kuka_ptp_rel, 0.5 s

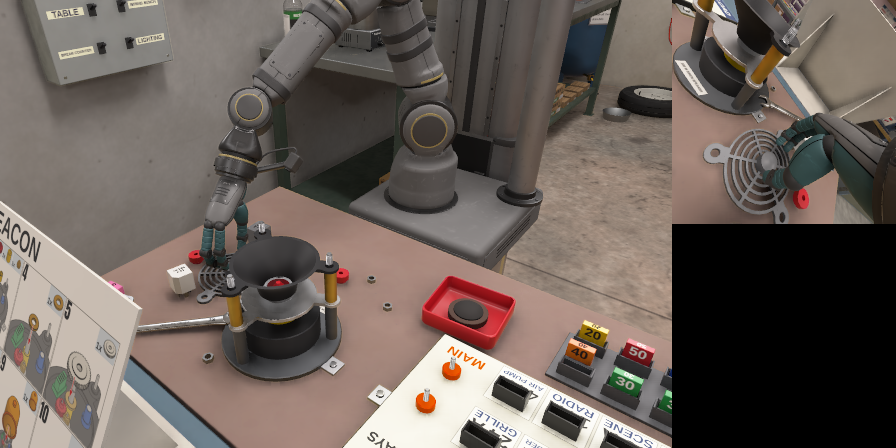R joints 55 13 37 119 34 23 -62, 479 -84 40, 0 1 -100, 98 22 0, 37, tips 12 15 105, 20 64 106, 5 64 105. Torso joints 488. Base. Camera 852 441 470, -65 -55 -52, -64 77 -2

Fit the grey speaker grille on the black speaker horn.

PTP_REL {A1 0.29, A2 2.10, A3 0.49, A4 0.79, A5 0.64, A6 -2.68, A7 -1.96}
GRIP(37.0)
